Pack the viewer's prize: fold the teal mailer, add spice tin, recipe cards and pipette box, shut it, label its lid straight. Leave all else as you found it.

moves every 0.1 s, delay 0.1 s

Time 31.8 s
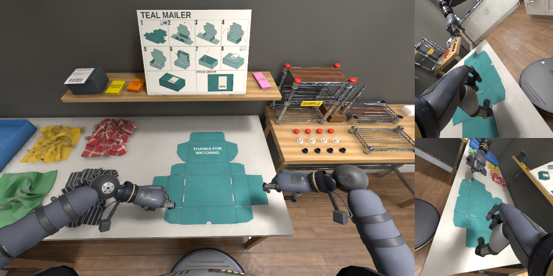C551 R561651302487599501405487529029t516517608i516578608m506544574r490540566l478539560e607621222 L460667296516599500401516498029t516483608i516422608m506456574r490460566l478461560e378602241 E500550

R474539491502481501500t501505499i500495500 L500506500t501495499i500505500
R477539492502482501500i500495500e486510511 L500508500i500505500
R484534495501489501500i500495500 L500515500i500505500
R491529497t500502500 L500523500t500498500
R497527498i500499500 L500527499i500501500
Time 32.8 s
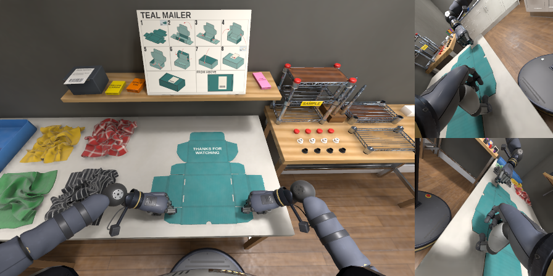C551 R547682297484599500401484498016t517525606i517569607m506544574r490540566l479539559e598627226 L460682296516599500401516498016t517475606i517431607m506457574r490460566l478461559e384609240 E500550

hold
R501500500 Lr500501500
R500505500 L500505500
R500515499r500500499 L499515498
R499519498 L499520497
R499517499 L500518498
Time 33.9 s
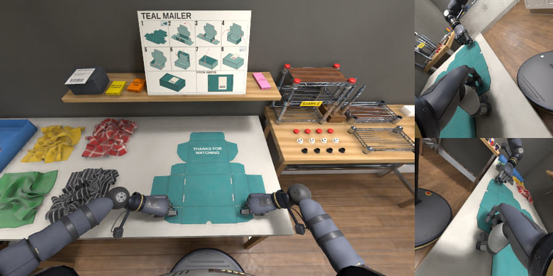C550 R547688298485599501401485498016t517526604i517569607m506544574r490540566l479539560e596628228 L460688296515599501401515498016t516474605i517431607m506457575r490460566l479461559e386612241 E500550

R497506499 L504505500
R491504500t500497504 L509504500t501503503
R487502500 L513502500t501503503
R488501500 L512501500t501502503
R492498499 L508498500t501502503
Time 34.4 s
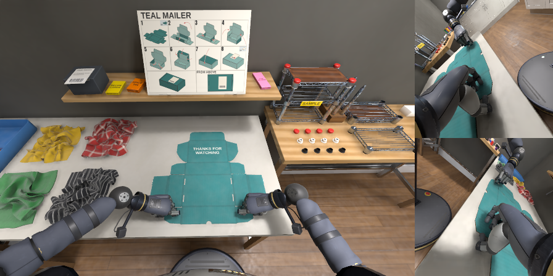C550 R544688298486599500401486498018t517524607i517569607m506544574r490540566l479539560e595629228 L462688296515599501401515498018t517477606i517431607m506457575r490460566l479461559e387613241 E500550

R494494499 L506493499
R494488499 L507487499t500498501
R492480499t500503498e498500498 L508480499t500496499
R486476498t499504497 L514475499t500494497
R479474498t499506496 L521473499t500492496
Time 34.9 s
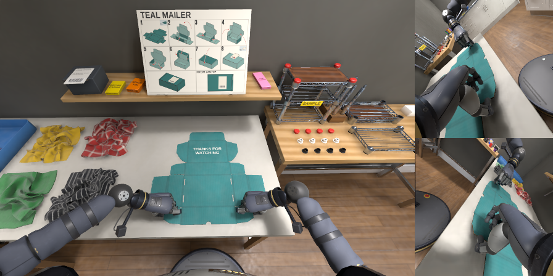C551 R542681297485599500401485498022t518519610i517569607m506544574r490540566l479539560e595629227 L464681295515599501401515498024t518483610i517431607m506457575r490460566l479461559e386612241 E500550

R470477498t499508496 L529477500t499490495
R463486499t500509496 L537485500t499488495
R460497499499499504500t500508497 L541496500499501496500t499489496
R463507500499499509500t501505499 L539507501499501491500t500492498
R470516500499500512500t501500501 L530516501499500488500
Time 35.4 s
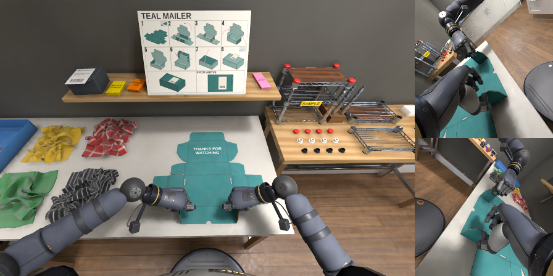C550 R526672297482598500402482498012t516530602i517569607m506544574r490540566l479539560e590631230 L480672296518598501402518499011t516469602i517431607m506457575r490460566l479461559e390615246 E500550

R478521499499500514500t501498502e480506494 L522520500500499486500t500501501
R486522498500500511500t501498503e484505496 L514522498501500489500t500503502
R493520499t501497503 L507521499t500504504
R497517500t500497503 L503518500t501505504
R498513501t500497502 L502513501t501505503
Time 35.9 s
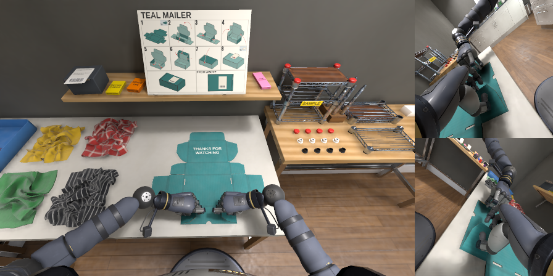C550 R517682297466594500406466498014t518527606i517569607m506544574r490540566l479539560e582634228 L490682296534594501406534499013t517472605i517431607m506457575r490460566l479461559e399622244 E500550

R499509500t500497502 L501509500t500504502
R500505500t499497501 L501505500t500503501
R502497501500500499500 L499497499500500501500t500503502
R505482504499500497500 L498484500499500504500t500504502
R509470514499500493500t500502500i500499500 L493473501499500508500
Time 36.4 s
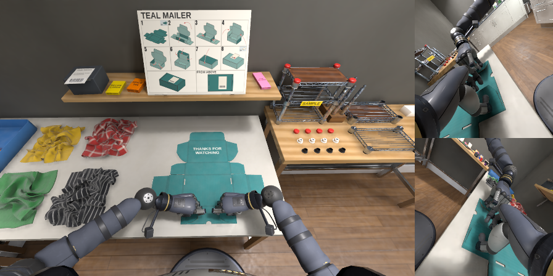C550 R517683297468595500405468498017t517524607i517569607m506544574r490540566l479539560e582634229 L490683296532595501405532499017t517476607i517431607m506457575r490460566l479461559e400623244 E500550

R512467525500500489500t500506498i500496499m500500498r500500498l500500498 L486472498500500513500
R504479533502500487500t501509497i501493498m500500497r500500497l500500497 L481480497500500515500t500498498
R487498536505501487500t501512495i502490496m500500497r500500497e483503535 L479491499500500514500t500494497i500504499m500500499r500499499l500500499
R472514536508501487500t501509497m500500497r500500497l501501497 L480499501499500512500t501490497i501507498m500500497r500500497l500500497
R465522533509501488500t501508497i501493497m500500497r500500497 L481502500499500511500t500497500i500502501m500500499r500499500l500500501
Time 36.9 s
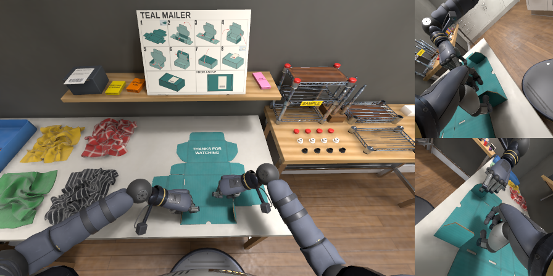C551 R517674312488599504401488498003t518534603i519561604m506544571r490540563l479539557e582634242 L480674295509600501400509498015t517474606i517433607m506457574r490460566l479461559e392617247 E500550

R468525526508501491500t500494504i499504504m500500504r500500504l500500503e480500526 L487501500500500508500t500493501i500503501m500500501r500500501
R478525516505500495500t500493503i499503504r500500504l500499504e493497521 L494500500i500503501l500500502
R488524509503500498500t499493504i499505504m500500502r500500502l500500502e498497513 L499500500500500501500t500494500i500505500
R493523504t499497501m500500501r500500501l500500501e499498508 Lt500499500i500505500
R496517501m500500501e500498505 L501500500t501500500i500504500
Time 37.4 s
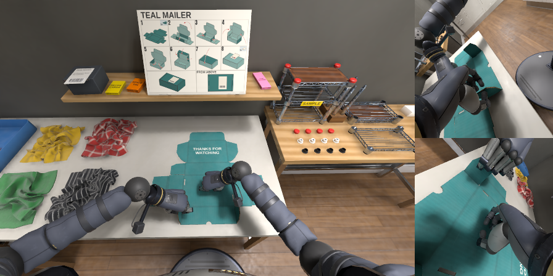C551 R505687323500599514400500498006t518531606i518562608m506543573r490540565l479539558e573634254 L475674295500600500400500498003t517466606i518438608m506457574r490460566l479461560e390615248 E500550

R499511500i499503502e501499502 Lt500499500
Ri499504503 Lt500498500i500503500
Rt500499502i498505504 Lt500497500
Ri498506504 Lt500499499i500503499
Ri498507505 Lt501495497i501506497m500500497r500500497l500500498
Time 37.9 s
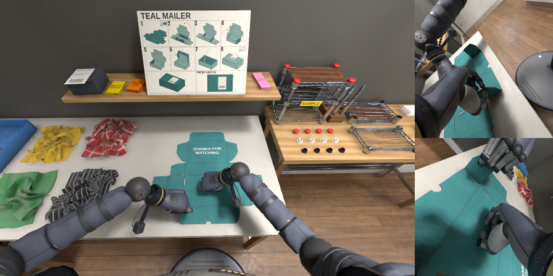C550 R504688324499599514400499498006t517531605i518560605m506543574r490540566l479539559e573633257 L475674296500600500400500498000t518464607i518443608m506457574r490460566l479461560e391615249 E500550

Rt500499503 Lt500501499i500501499m500499500r499500500l501500500
Ri498508505 Lt501497499i501503499m500500499r500500499l500500499
Rt501498503i498509505 Lt501493497i501507497m500500498r500499498l500500498
Ri498509505 Lt501489494i502511494m500500497r500500497
Rt500497504i498510506 Lm500500497r500500497l501499497
Lt501488494i502511494m500500497r500500497
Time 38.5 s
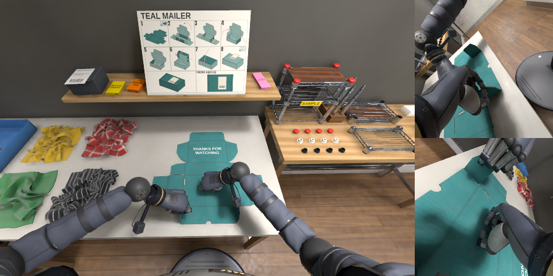C550 R504688324499599515400499498006t518531605i518562606m506543574r490540566l479539559e573633257 L475674296500600500400500498000t518461605i519447607m506457571r490459563l478461557e390615249 E500550

Lm500500497l501499498
Ri497510506 Lm500500497r500500497l500500498
Lm500500497l500500498
Ri497511506 L499500505m500500497r500499497l500500498
Rt499496503 L499498511499500500500
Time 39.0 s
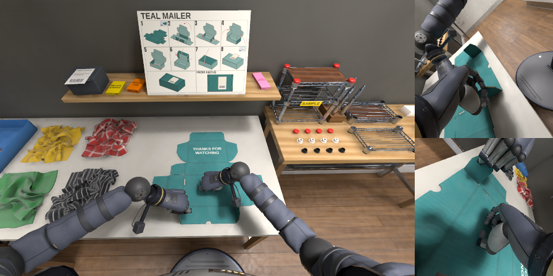C550 R504688324499599515400499498006t518531606i518562607m506543574r490540566l479539559e573633257 L475674296500600500400500498000t518461606i520447607m506456566r490459559l479460554e390615249 E500550

L499496520498500500500m500499498l500499498
Ri497512506 L499496527497500500500r500499498
Rt499496503 L499499531497500500500
L499503533498500500500
L498509533498500500500
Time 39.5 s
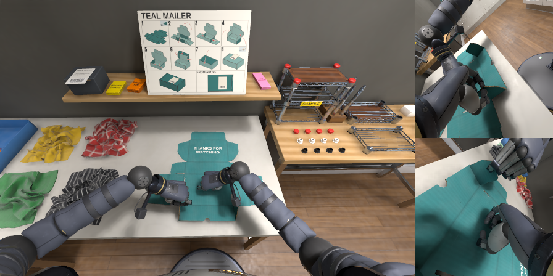C550 R504688325498599515400499498008t517531607i518564607m506543574r490540566l479539559e573633257 L476672303500600497400500498000t519461606i520447607m506455563r490458556l478459551e394616256 E500550

L498514530497500500500
Ri498509506 L499518525497500500500
Rt500495503 L499520519
L498520514498500501500
L499519510
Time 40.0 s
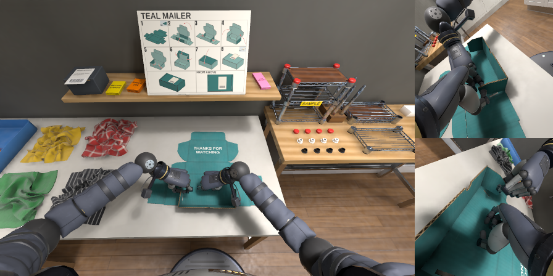C550 R504688324498599515400498498008t517531607i518564607m506543574r490540566l479539559e573633257 L475676316501600493400501499000t518461605i520447607m506455563r490458556l478459551e400618265 E500550

L499516506498500500500
L499512502
Rt500495502i498509506 L499507498t501494497i500506496
Rt500494502 L499501496t501500500i500501500
L499497495501500501500t500501500i500499500
